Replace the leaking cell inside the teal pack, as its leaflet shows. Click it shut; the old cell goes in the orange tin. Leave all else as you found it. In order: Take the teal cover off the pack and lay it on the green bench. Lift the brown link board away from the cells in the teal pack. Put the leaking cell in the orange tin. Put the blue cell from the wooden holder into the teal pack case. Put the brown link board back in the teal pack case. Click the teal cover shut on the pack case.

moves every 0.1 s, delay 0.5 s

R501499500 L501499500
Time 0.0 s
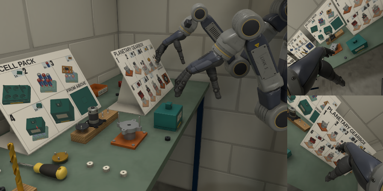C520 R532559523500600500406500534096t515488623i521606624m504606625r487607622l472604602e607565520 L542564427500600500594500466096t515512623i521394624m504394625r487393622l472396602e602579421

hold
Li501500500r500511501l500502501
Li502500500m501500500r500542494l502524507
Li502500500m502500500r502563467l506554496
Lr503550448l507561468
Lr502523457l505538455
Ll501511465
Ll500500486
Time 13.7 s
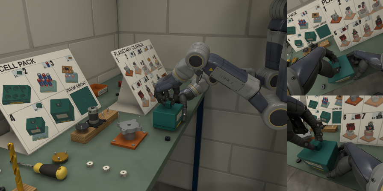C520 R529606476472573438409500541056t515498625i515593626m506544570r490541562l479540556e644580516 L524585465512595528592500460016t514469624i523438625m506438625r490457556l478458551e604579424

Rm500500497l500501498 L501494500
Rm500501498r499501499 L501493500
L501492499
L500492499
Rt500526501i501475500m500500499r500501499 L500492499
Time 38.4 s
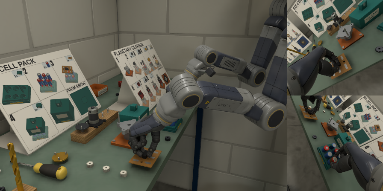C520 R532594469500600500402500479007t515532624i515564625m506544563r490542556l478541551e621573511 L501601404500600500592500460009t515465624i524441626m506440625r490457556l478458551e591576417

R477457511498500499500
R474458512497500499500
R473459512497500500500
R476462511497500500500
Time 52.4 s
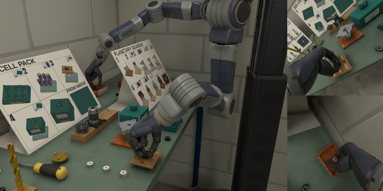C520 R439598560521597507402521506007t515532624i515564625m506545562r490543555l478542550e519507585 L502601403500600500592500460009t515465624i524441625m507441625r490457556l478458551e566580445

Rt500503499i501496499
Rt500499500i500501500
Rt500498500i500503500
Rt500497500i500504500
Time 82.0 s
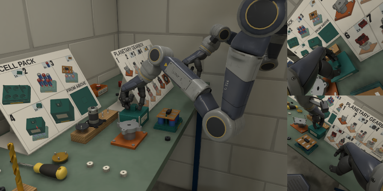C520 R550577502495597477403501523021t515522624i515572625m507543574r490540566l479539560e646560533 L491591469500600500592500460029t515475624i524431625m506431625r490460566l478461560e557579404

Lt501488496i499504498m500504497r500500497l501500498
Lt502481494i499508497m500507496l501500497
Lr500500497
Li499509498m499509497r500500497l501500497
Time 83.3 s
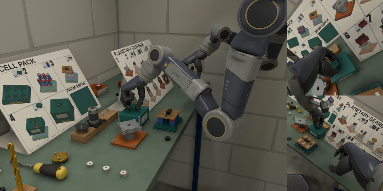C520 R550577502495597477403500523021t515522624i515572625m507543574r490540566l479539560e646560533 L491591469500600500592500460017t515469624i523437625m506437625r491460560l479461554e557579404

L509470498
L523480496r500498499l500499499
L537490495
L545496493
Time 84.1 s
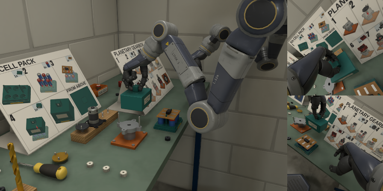C520 R550577502495597477403501523021t515522624i515572625m507543574r490540566l479539560e646560533 L496571468500600500592500460017t515469624i523437625m506437625r490458556l478459551e548576410

L516509497
L507506498
hold
hold
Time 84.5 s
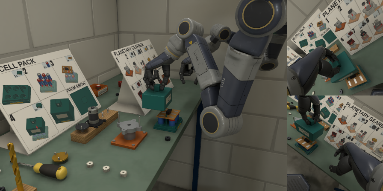C520 R551577502495597477403501523021t515522624i515572625m507543574r490540566l479539560e646560533 L518570465499600501592501460017t515469624i523437625m506437625r490457556l478458551e559579406

hold
hold
hold
hold
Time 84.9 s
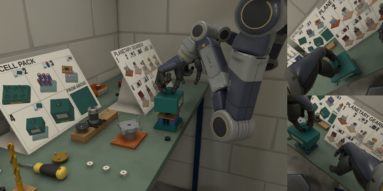C520 R551577502495597477403500523021t515522624i515572625m507543574r490540566l479539560e646560533 L525573464500600500592500460017t515469624i523437625m506437625r490457556l478458551e562579403

L500509500
L500519500499501500500
L501522499
L501521499t501483494
L501518499
L500513499
L500506499
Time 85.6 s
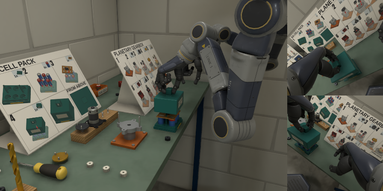C520 R550577502495597477403501523021t515522624i515572625m507543574r490540566l479539560e646560533 L524575465500600500592500460017t515469624i523437625m506437625r490457556l478458551e564580402

hold
hold
L501500499
L501502498501500500500
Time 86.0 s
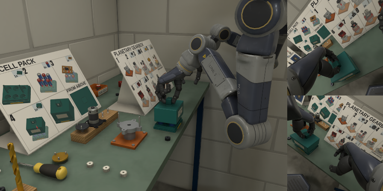C520 R551577502495597477403500523021t515522624i515572625m507543574r490540566l479539560e646560533 L525585465500600499591499459017t515469624i523437625m506437625r490457556l478458551e572580395

L501504498
L500504499
L500505499
L501505499
L501505499
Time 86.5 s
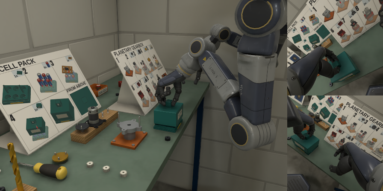C520 R550577502495597477403501523021t515522624i515572625m507543574r490540566l479539560e646560533 L525586465500600499591500459017t515469624i523437625m506437625r490457556l478458551e572580395

L501505499
L501506499
L501506499500500499500
hold
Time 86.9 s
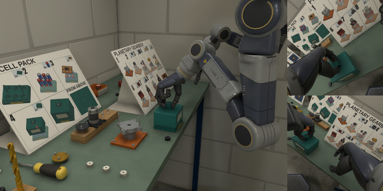C520 R550577502495597477403500523021t515522624i515572625m507543574r490540566l479539560e646560533 L524588464500600500591500459017t515469624i523437625m506437625r490457556l478458551e575580393

hold
L501502499
L501499499
L501497499
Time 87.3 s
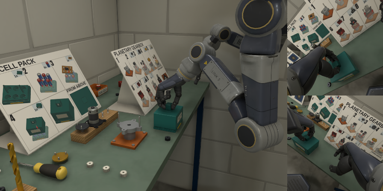C520 R551577502495597477403500523021t515522624i515572625m507543574r490540566l479539560e646560533 L524589464499600501591501459017t515469624i523437625m506437625r490457556l478458551e576579392

L501494499
hold
hold
hold
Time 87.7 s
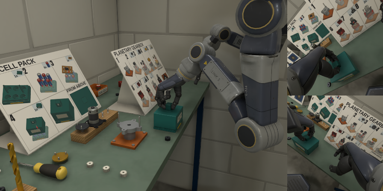C520 R551577502495597477403500523021t515522624i515572625m507543574r490540566l479539560e646560533 L524589464500600501591500459017t515469624i523438625m506438625r490457556l478458551e575580393

hold
hold
L500500499
L500503499
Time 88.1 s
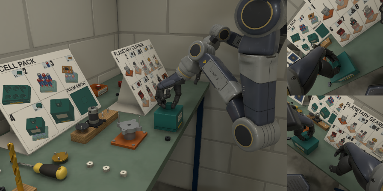C520 R550577502495597477403501523021t515522624i515572625m507543574r490540566l479539560e646560533 L524588464501600500591499459017t515469624i523437625m506437625r490457556l478458551e575580393

hold
L501500499
hold
hold
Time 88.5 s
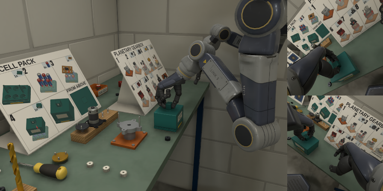C520 R550577502495597477403500523021t515522624i515572625m507543574r490540566l479539560e646560533 L525588464501600500591500459017t515469624i523437625m506437625r490457556l478458551e575580393

Lt501491498i500504499m500504498
Lt500501500i500501500m500501500
Lt500502500i500498500m500499500
Lt500502500i500497500m500497500
Lt500503500i500496500m500496500
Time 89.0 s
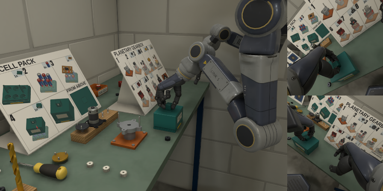C520 R550577502495597477403501523021t515522624i515572625m507543574r490540566l479539560e646560533 L524589464500600500591500459017t515470624i523437625m506437625r490457556l478458551e575580393

Lt500507500i500492500m500491500r500501502l500501501
Lt500508500i500492500m500491500r500503503l501503503
Lm500494500r500502506l501502505
Lr500501504
Ll500500502
L500495497r500500502l500500502
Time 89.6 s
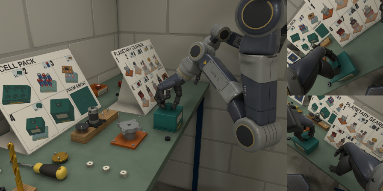C520 R550577502495597477403500523021t515522624i515572625m507543574r490540566l479539560e646560533 L524589464500600500591500459025t514473624i524433625m506433625r490457556l478458551e575580393

L498486494
L496478488r500500502
L494473481r500500502l500500502
L493472474r500500502
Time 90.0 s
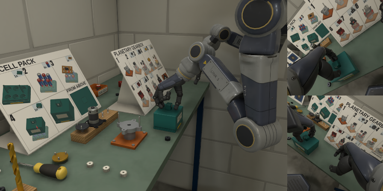C520 R550577502495597477403500523021t515522624i515572625m507543574r490540566l479539560e646560533 L524589464501600500591500459039t514480624i524426625m506426625r490459561l479461556e575580393

L492476467r500500502
L492480464l501500501
L493483466499499500500
L494486473
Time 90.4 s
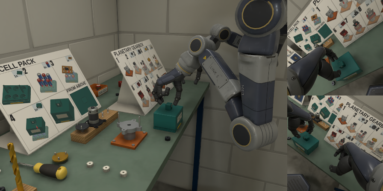C520 R550577502495597477403500523021t515522624i515572625m507543574r490540566l479539560e646560533 L523582461500600500591500459039t514480624i524426625m506426625r490460563l478461557e573580394

L495490481
L497494488
L500497494
hold
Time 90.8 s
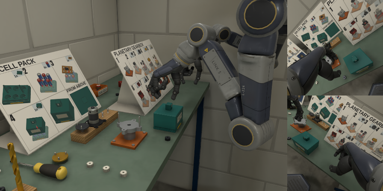C520 R550577502495597477403500523021t515522624i515572625m507543574r490540566l479539560e646560533 L519572447500600501591500459039t514480624i524426625m506426625r490460566l479461559e573580396

hold
hold
hold
hold
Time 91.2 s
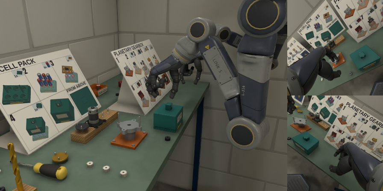C520 R550577502495597477403501523021t515522624i515572625m507543574r490540566l479539560e646560533 L517568440500600500592500460039t514480624i524426625m506426625r490460566l479461559e571580397

hold
hold
hold
hold
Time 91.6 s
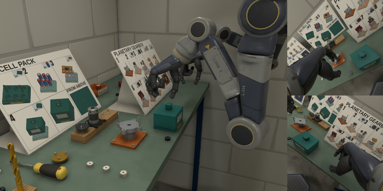C520 R550577502495597477403500523021t515522624i515572625m507543574r490540566l479539560e646560533 L517568439500600500592500460039t514480624i524426625m506426625r490460566l479461559e571580397

hold
hold
hold
hold
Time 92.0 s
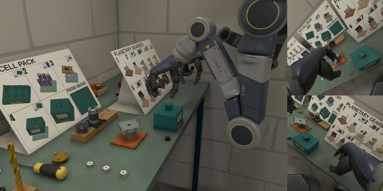C520 R550577502495597477403501523021t515522624i515572625m507543574r490540566l479539560e646560533 L517568439500600500592499460039t514480624i524426625m506426625r490460566l479461559e571580398

done
